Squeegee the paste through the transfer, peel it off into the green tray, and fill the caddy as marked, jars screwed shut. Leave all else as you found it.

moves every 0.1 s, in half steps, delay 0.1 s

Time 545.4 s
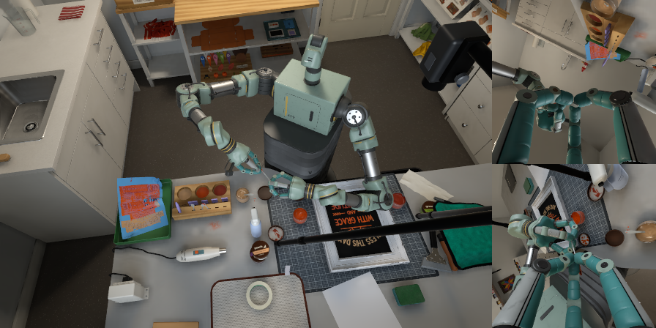C558 R493747398561577480454555570000t500493647i506504647m494504648e424715471 L505764393406513533492583444005t500509630i511496631m489495631e620790385

R492488503
R485478505
R481472509494500500500t500502498i497498497m503498497
R482476516489500501500t500494500i504502499m496502499
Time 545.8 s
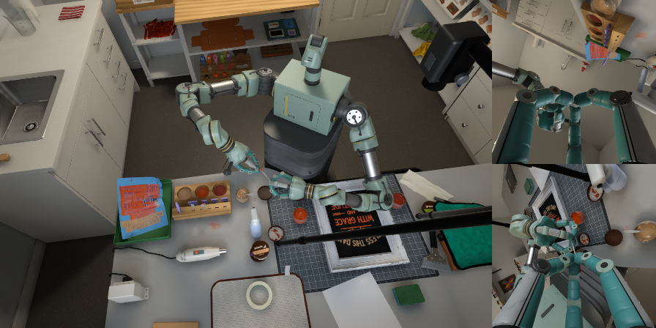C558 R492745398561576480454555570000t500493647i506504647m494504648e424714471 L505764393406513533492583444005t500509630i511496631m489495631e620790385

R489486527475502501500t500490499i508505499m491505499
R495494538460502502500t500491500i508505500m492505500
R498502547452502502500
R499502548449504502500
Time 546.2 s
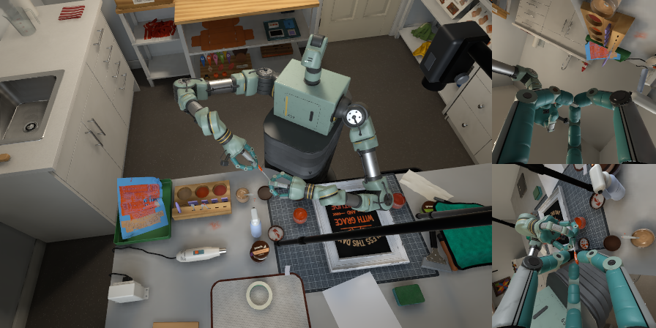C558 R490743403560572467454566560016t500483646i513508646m486508647e420716480 L505764393406513533492583444005t500509630i511496631m489495631e620790385

R501504547453504504500
R503502541458504505500
R504502528473502503500
hold
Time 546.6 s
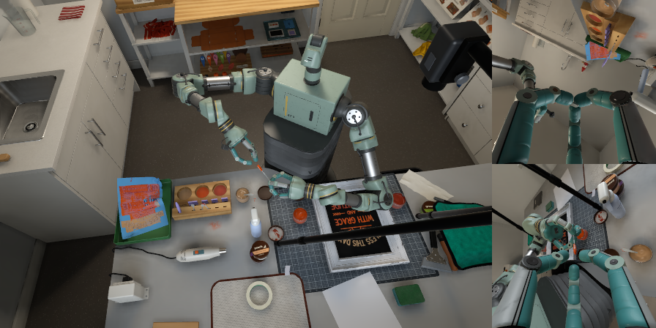C558 R489744410558561446453579540019t500483647i515509647m485509647e415722495 L505763393406513533492583444005t500509630i511496631m489495631e620790385

R502498504497500500500 Li493500496
Lm508501496
hold
hold
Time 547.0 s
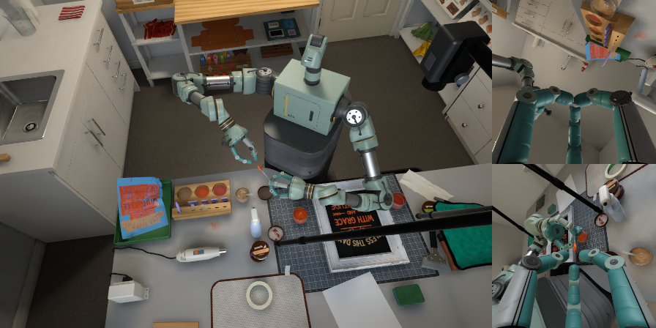C558 R489744411557560444453580538019t500483647i515509647m485509647e414723498 L505764393406513533492583444005t500509630i510496630m489495631e620790385

R514514488499498499500
R526530475
R532538467500498497500
R530528473
